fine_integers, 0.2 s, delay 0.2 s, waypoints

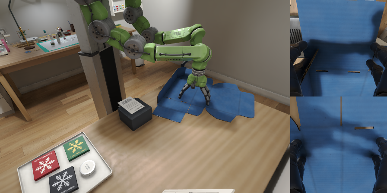R 556 -66 14, 0 0 -100, -100 0 0, 126, tips 18 -74 147, 18 75 146, -18 75 146, -18 -74 147. L 472 193 32, 0 -2 -100, 100 0 0, 112, tips 18 64 147, 18 -64 146, -18 -65 146, -18 64 147. Base. Camera 666 -798 554, -40 70 -59, 89 46 -6
55567,-6643,1446,-22240,22175,-60,12610,1823,-7427,14699,1842,7484,14644,-1842,7475,14630,-1842,-7444,14650,47188,19296,3225,22123,22122,-280,11156,1842,6385,14683,1842,-6371,14642,-1842,-6478,14646,-1842,6421,14654,0,0,0

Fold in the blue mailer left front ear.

55163,-6713,359,-22442,22029,-66,11861,1757,-7148,14815,1842,6795,14917,-1842,6833,14864,-1842,-7107,14788,49726,14469,3893,22167,22212,105,11108,1842,6390,14619,1842,-6360,14681,-1842,-6392,14726,-1842,6454,14617,23,16,1
